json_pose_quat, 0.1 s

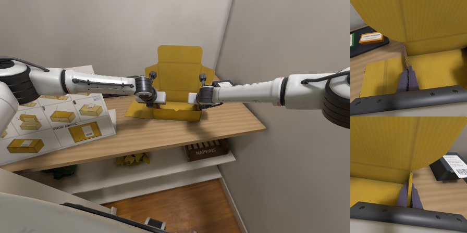R 699 7 880, 73 10 -67, 14 -99 0, 8. L 629 229 870, 59 8 -80, 14 -99 0, 3. Base. Head 13 45. Camera 148 18 1296, 69 16 -71, 22 -98 0
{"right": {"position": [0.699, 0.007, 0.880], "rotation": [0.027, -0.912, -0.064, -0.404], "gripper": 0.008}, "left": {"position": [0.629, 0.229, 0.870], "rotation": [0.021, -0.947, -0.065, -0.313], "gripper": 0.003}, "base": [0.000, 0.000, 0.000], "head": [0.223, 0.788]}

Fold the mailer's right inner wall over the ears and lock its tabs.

{"right": {"position": [0.698, 0.008, 0.875], "rotation": [0.021, -0.904, -0.067, -0.421]}, "left": {"position": [0.627, 0.228, 0.860], "rotation": [0.020, -0.952, -0.064, -0.298], "gripper": 0.000}}
